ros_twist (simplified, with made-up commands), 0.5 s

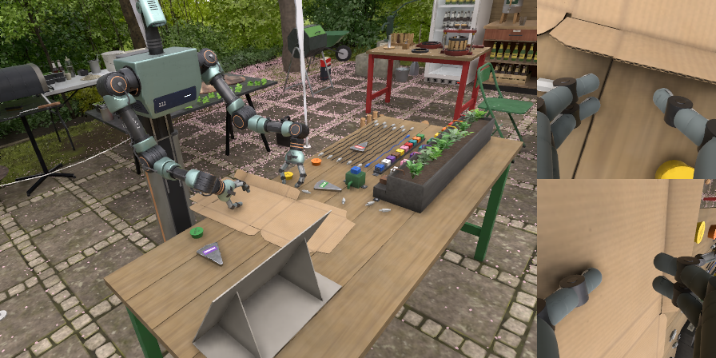R 494 -21 38, 1 75 -66, -1 66 75, 46, tips 0 -31 144, 12 32 147, -12 32 147. L 590 193 34, 8 -44 -90, -98 -21 2, 48, tips 0 33 146, 12 -32 147, -12 -32 147. Base. Camera 1465 -907 832, -59 65 -48, 76 64 -8

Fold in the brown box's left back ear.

right_twist: {linear: {x: 0.000, y: 0.000, z: 0.000}, angular: {x: 0.00, y: 0.00, z: 0.00}}
right_gripper: {position: 0.068}
right_thumb: {thumb_x: 0.000, thumb_y: 0.000, thumb_z: 0.000}
right_index: {index_x: 0.000, index_y: 0.000, index_z: 0.000}
right_middle: {middle_x: 0.000, middle_y: 0.000, middle_z: 0.000}
left_twist: {linear: {x: 0.042, y: -0.082, z: -0.001}, angular: {x: 0.05, y: -0.26, z: -0.46}}
left_gripper: {position: 0.031}
left_thumb: {thumb_x: 0.000, thumb_y: -0.020, thumb_z: 0.000}
left_index: {index_x: 0.000, index_y: 0.020, index_z: 0.000}
left_middle: {middle_x: 0.000, middle_y: 0.020, middle_z: 0.000}
cmd_vel: {linear: {x: 0.000, y: 0.000}, angular: {z: 0.000}}
